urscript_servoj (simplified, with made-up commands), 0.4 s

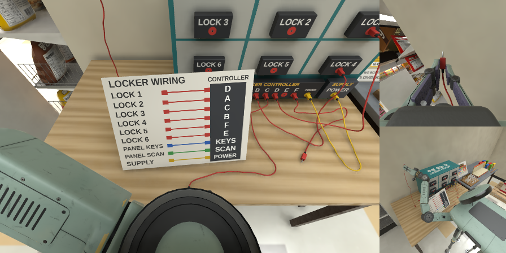R joints -72 110 49 95 -36 -61 -25, 812 241 672, 91 37 19, 41 -76 -50, 12. Torso joints 601. Base. Head 0 53. Camera 229 0 562, 60 0 -80, 0 -100 0
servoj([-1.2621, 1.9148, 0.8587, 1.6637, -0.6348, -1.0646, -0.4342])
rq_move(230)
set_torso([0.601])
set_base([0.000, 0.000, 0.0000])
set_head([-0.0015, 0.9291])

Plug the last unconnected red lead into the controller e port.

servoj([-1.3537, 1.8936, 0.8152, 1.8155, -0.8244, -1.2236, -0.2924])
rq_move(254)
